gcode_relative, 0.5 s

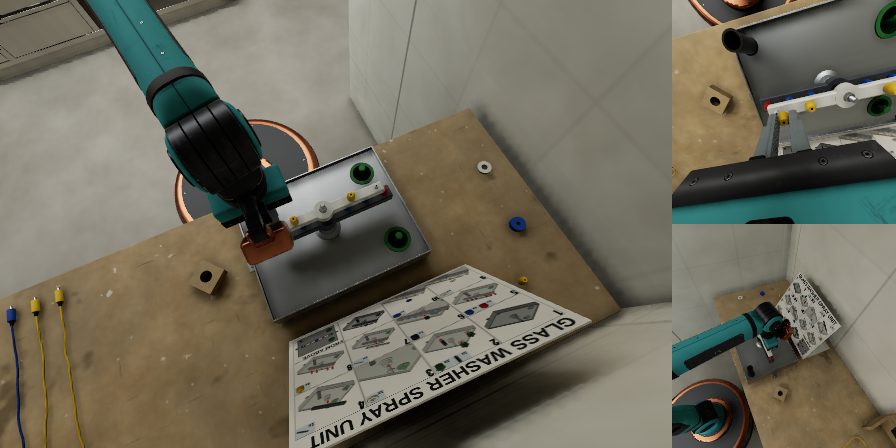R 479 137 191, 0 1 -100, -11 99 1, 15. Camera 725 220 712, -36 6 -93, 29 95 -6

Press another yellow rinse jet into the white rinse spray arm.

G91 G1 X1.5 Y-4.8 Z-6.8 A0.0 B0.0 C0.0 S0.0
